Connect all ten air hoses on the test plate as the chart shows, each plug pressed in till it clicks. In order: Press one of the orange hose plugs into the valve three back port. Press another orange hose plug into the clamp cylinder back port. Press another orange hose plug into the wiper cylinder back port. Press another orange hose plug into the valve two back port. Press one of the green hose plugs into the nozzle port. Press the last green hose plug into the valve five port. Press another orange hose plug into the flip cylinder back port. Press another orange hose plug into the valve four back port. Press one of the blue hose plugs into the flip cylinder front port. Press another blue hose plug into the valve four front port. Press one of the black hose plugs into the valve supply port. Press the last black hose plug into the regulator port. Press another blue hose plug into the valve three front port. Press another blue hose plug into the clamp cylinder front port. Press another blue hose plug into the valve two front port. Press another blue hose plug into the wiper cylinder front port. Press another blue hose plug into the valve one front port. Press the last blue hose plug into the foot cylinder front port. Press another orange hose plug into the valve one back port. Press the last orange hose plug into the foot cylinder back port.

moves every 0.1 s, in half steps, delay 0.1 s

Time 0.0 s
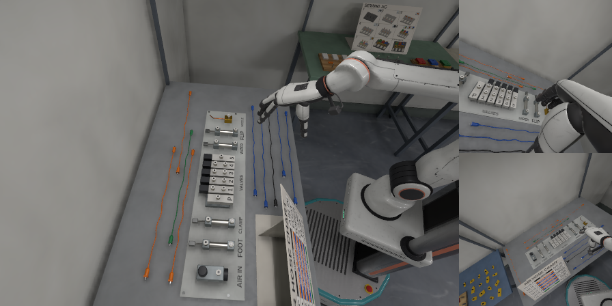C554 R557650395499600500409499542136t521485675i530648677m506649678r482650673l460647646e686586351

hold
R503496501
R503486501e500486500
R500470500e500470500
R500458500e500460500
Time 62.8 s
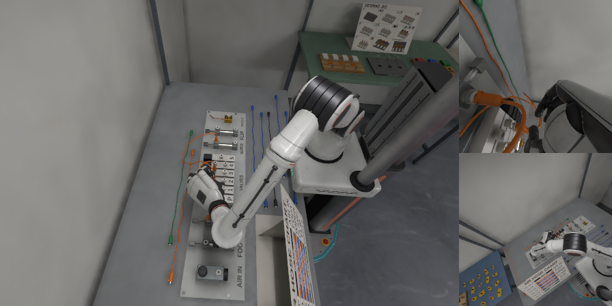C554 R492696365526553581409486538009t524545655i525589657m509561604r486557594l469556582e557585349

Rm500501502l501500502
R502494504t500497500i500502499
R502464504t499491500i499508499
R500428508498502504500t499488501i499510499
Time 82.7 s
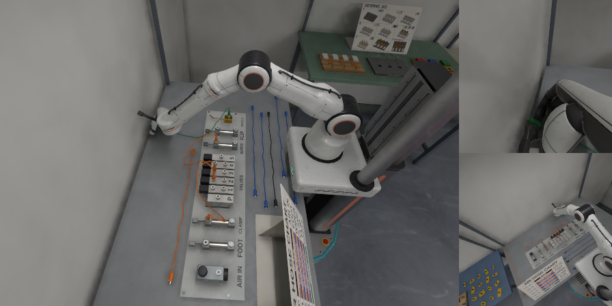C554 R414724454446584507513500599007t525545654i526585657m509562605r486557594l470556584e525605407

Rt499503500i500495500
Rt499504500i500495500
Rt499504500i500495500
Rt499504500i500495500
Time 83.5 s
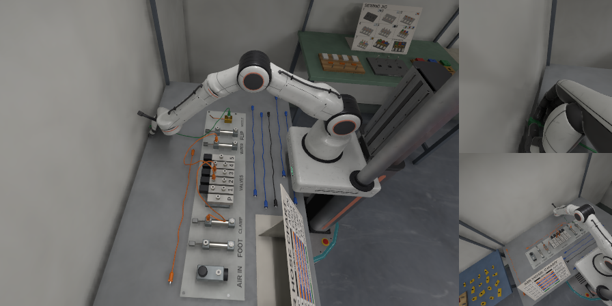C554 R414725454446584507513500599000t525550653i526578655m509561602r486557591l470556582e525605407

Rt501514495i503487494m500500495r500500496l501501496
R504488500500498500500m500500495r500500496
R504458500502496500500r500501496l500501497
R504434498502488496500t502512495i500488493m500500496r500501496l500501497
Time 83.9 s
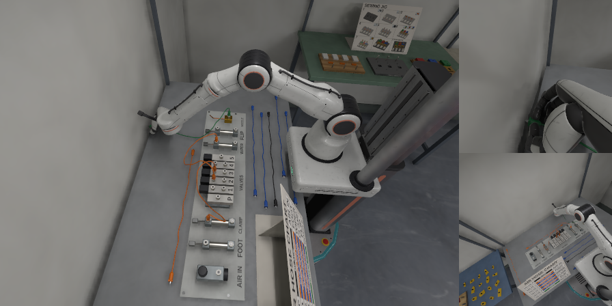C554 R414721454446584507512500599000t525550654i529577657m509561596r486557586l470557578e526602407

R512436495505468484500t502513494i500487492m500500496r500501496l500501497
R522454491507452476500t502512494i500488493m500500496r500501496l500501497
R531470487509446474500t502513494i501487493m500501496r500501496l500501497
R535476484509444476500r500501497
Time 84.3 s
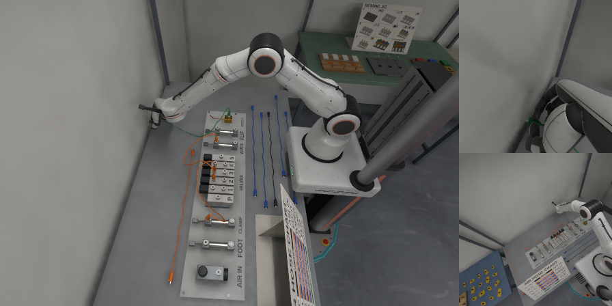C554 R419711451458591497481495598000t524550654i527577656m509561591r486559581l469559574e534590409

R539478480509444478500t503513494m500502498r499502498
R543480478511444480500m500502499
R543484476511442480500
R543484476511442482500
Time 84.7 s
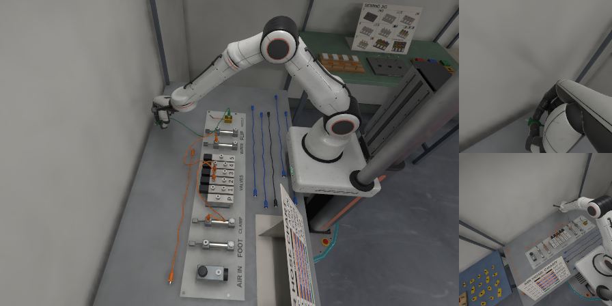C554 R428708446476597491441493580000t525550654i527577656m509564589r485560580l469559573e542580412

R547486474511442484500
R551488472511442486500
R551488472513440489500
R549488472512440493500
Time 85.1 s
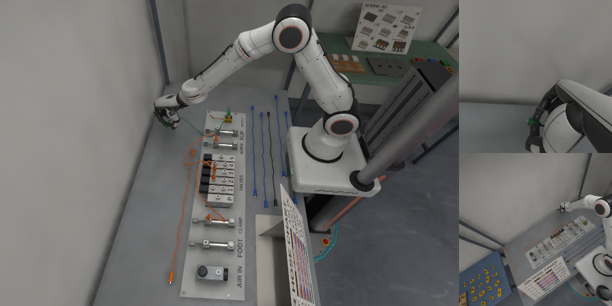C554 R439705440490599495411493546000t525550654i527577656m509564589r485560580l469559573e550573413

R549490470512442495500
R551492470514440497500
R551492470514440499500
R551492470512442499500
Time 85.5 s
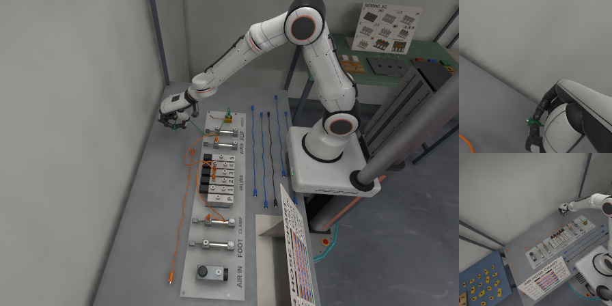C554 R449702434493600504400493501000t525550654i527577656m509564589r485560580l469559573e556568414

R553494468512442501500
R553494468512440503500
R551492470510442504500
R553492470510442506500
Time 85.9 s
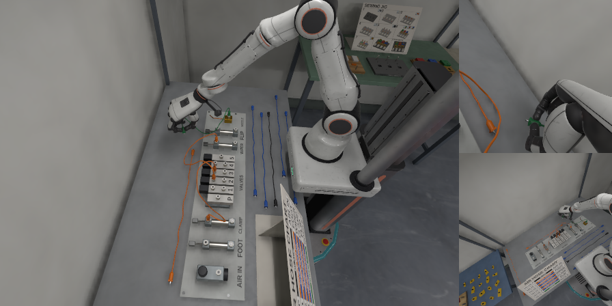C554 R460700428487599511410493457000t525550654i527577656m509564589r485560580l469559573e562564415

R555492468512440509500
R555492468510440510500
R553492468507442512500
R555492470507442514500
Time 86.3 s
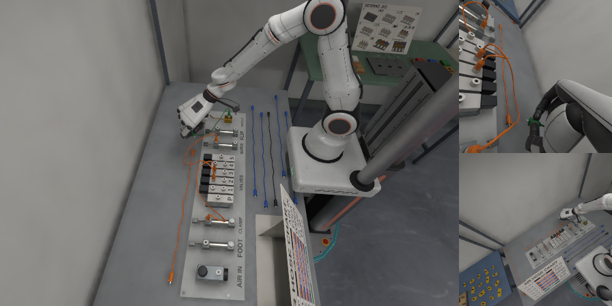C554 R471698421473596511438492422000t525550654i527577656m509564589r485560580l469559573e568561415

R555492470507442516500
R555494470505442518500
R553494470503444520500
R553494472501444522500
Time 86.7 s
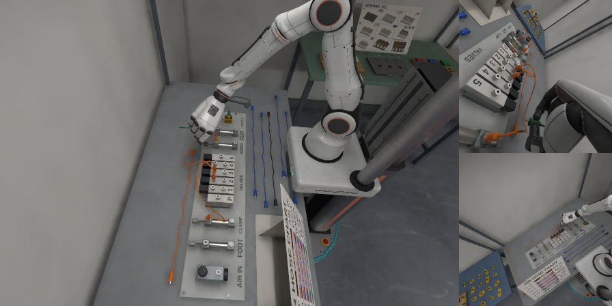C554 R482696414455589502478491403000t525550654i527577656m509564589r485560580l469559573e571560417

R553494472499446526500
R553496474497446528500
R551496474495448530500
R549496476493450532500
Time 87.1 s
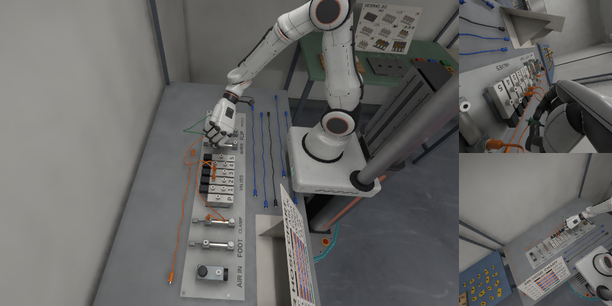C554 R492694406440577480521491403000t525550654i527577656m509564589r485560580l469559573e571561420

R545498478491452534500
R537502482491454534500
R527508489491460532500
R518520493491470524500
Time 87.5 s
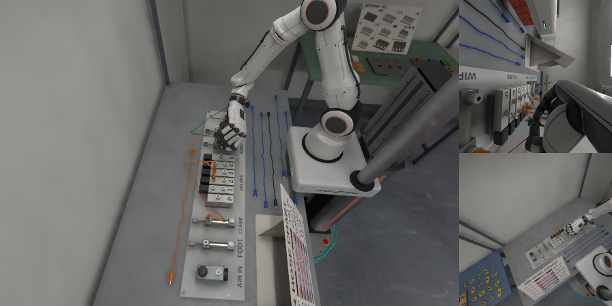C554 R500693401433558454554495416000t525550654i527577656m509564589r485560580l469559573e566565427

R508538496493484512500
R502542498498494504500t503513494i502488493r500501499l500500499
R502524498t503510496i501491495m500500499
Rt503511495i502490494
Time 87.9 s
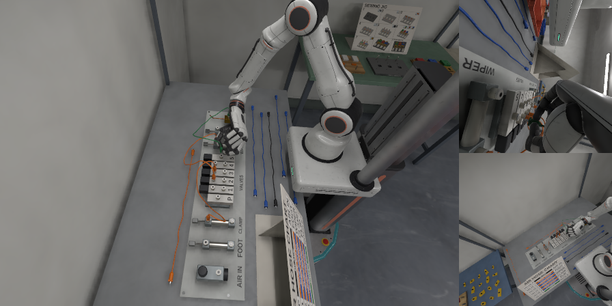C554 R501700400434552446561496421000t525550654i526577656m509564589r486561579l468559572e560572432

R502498500
Rt502507497i501494497r500501499l501501500
Rt502505498i501495497
Rr500501500
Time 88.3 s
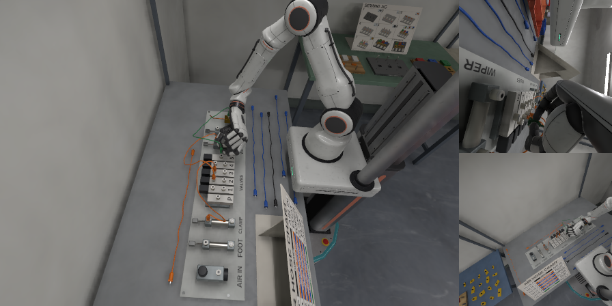C554 R501700400434553447561496421000t526550654i526578657m509564588r486561579l469560572e560571432

R502502500502500502500
R502512498506500506500
R504518496508500508500
R504516498t501506498i501494497l500499500
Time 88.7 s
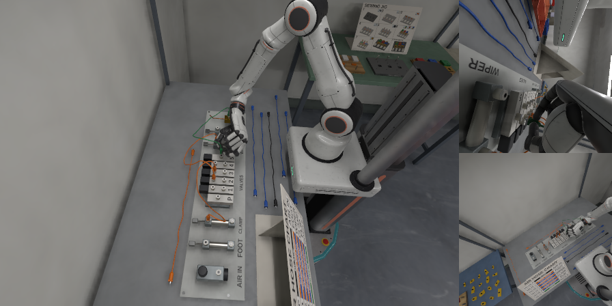C554 R501702400432552449561501420000t527550654i526578657m509564588r486562579l469560572e559572431

R502510500t501508497i501492496m500500501
R500510502t501505498i501494497
R502510500t500506498
Rt501507497i501492496
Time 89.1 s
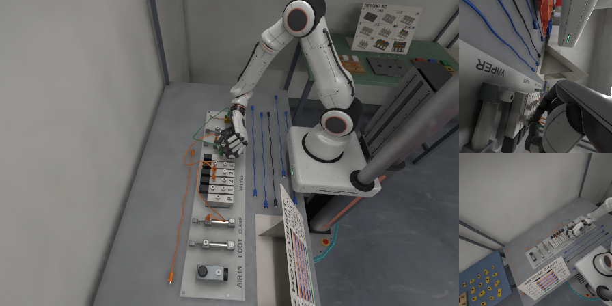C554 R502704400431552449561502421000t526550654i526578657m509564589r486562579l468559572e558573432

R500504500t501509496i502491495
Rt502511495i502489494
Rt502512494i503488493
Rt502514493i503486492
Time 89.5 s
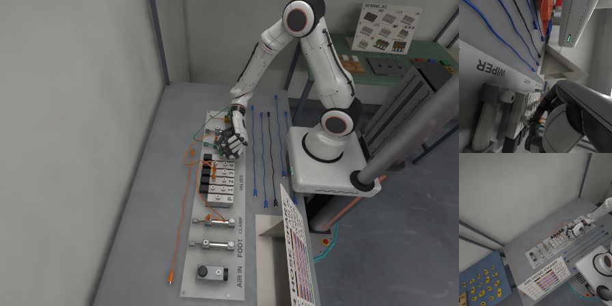C554 R502704400431552449561502420000t526550654i526578657m509564589r486562579l468559572e558573432

R500504502496500498500t503521489i504479487l501500501
R502508506492500496500t503523488i504478485
R502512506494500496500t503524487i504476485
R500516504l501500500
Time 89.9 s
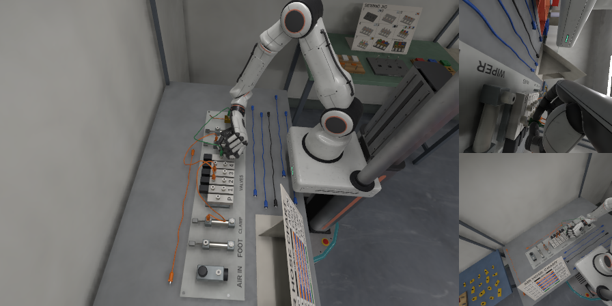C554 R502705400433552447561498421000t525551654i526578657m509564589r486562579l469559572e557575434

R500520502t502524487
R500520502
R500520502
hold
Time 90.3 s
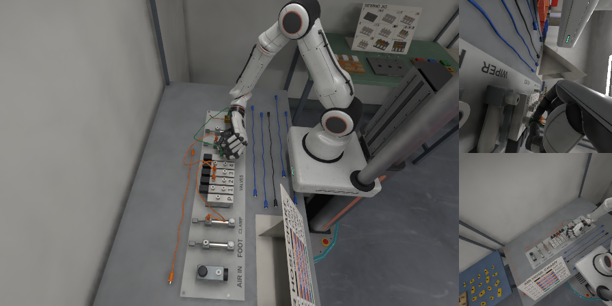C554 R502706400433552447561498421000t525551654i526579657m509564589r486562579l469559572e556576435

hold
R500504500t502516492i504483491
R500490502t501504498i501496498
R502486502t500499500i500501500
R506484504t499498500i500502500
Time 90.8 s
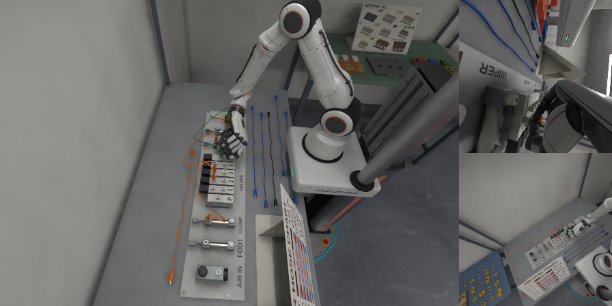C554 R502705401433552447561497420000t526551655i526579658m509564589r486562579l469559572e557574434

R514480511t499498500i500503500
R521474517t500497500
R529462523t500494500i499508500m500498507r500497504l501498505
R533456523t500496500i499507499m500499508r500498504l500498504
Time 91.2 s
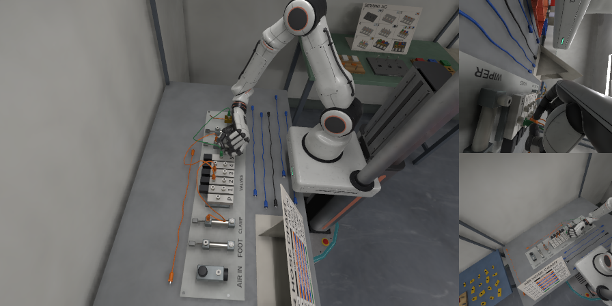C554 R505700404433552447561498420003t525548655i526582657m509564589r486562579l469559572e563570433

R521472515t499498500m500500508r500499507l501497509
R508492504m499500509r500499504l500499505
Rr500496506l501500505
Rm500499505r500497505l501500502
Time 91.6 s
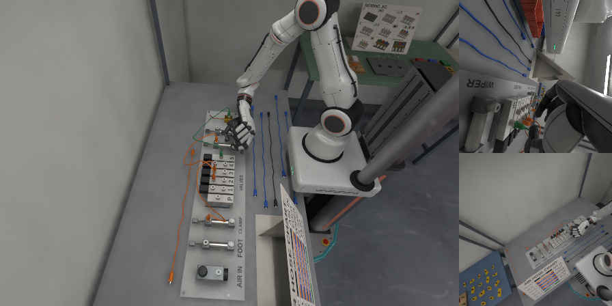C554 R509695406433552447561498420009t524545655i525588657m509562601r486559587l469556580e566568433

Rm500500503r500498505l501500502
Rl500500502
R498480498500502500500t500496500i499504500r500501502l500500502
R494446498500508500500r500501502
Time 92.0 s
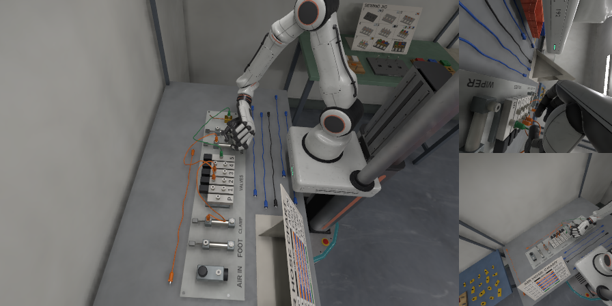C554 R509695406433552447561497420009t524545655i525589657m509562605r486556592l469556583e567567432

R478422489502520500500t500496500l501499501
R451412474502538498500
R428418453496548496500
R415428432488548491500
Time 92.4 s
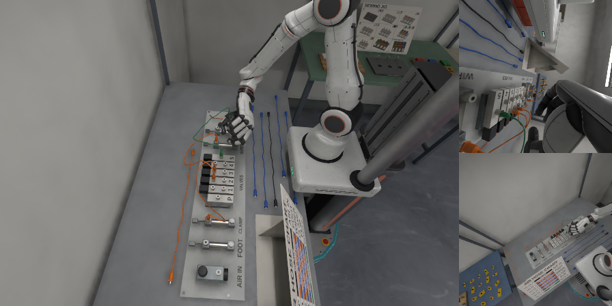C554 R500678403424554463542498409015t524541655i524593657m509562605r486557594l470555585e582556417

R414444418482544489500
R418456410477540487500
R422466400471536483500
R426474397467534481500
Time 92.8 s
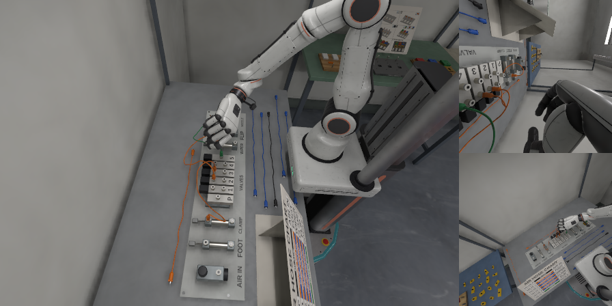C554 R481667386422560482509482402015t524541655i524593657m509562605r486557594l470555585e587553405

R431480391465532478500
R435486385463532476500
R443494381461532472500
R453502382459530470500
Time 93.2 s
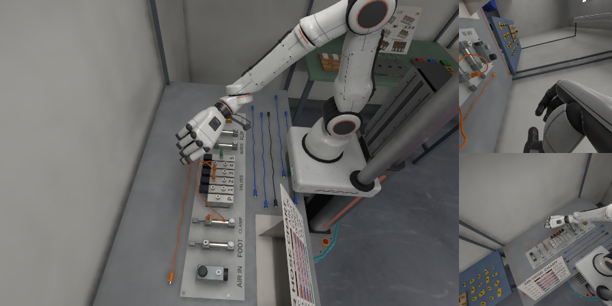C554 R466664362431571485478460411015t524541655i524593657m509562605r486557594l470555585e582554399

R459510380459530466500
R465516378460532464500
R473524377460532462500
R481532383464530462500
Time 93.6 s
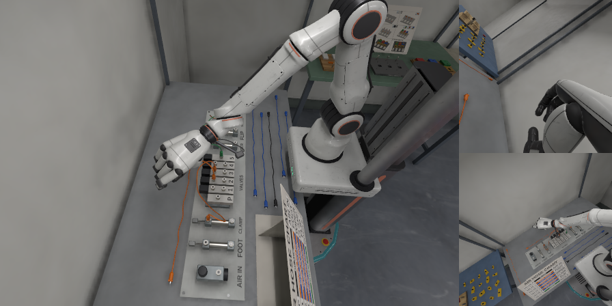C554 R457668335449583476445448435015t524541655i524593657m509562605r486557594l470555585e573557389

R489538385464530460500
R495546388464530460500
R503556392468532459500
R510566398470532457500
